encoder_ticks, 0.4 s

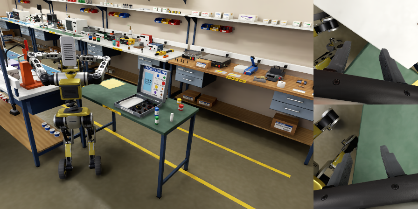R joints 110 22 -86 109 111 -95 24, 346 -31 187, 0 0 -100, 90 -44 1, 51. L joints 126 34 -113 100 119 -84 123, 427 136 186, 0 0 -100, 90 -44 0, 52. Torso joints 316. Base. Camera -2032 -344 1019, 87 -20 -44, -20 -98 5
3295,2300,1070,3286,3306,969,2324,51,3483,2432,761,3188,3399,1089,3446,52,316,0,0,2048

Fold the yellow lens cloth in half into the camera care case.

3296,2300,1071,3289,3306,969,2327,51,3485,2433,762,3192,3399,1090,3448,52,316,46,0,2047
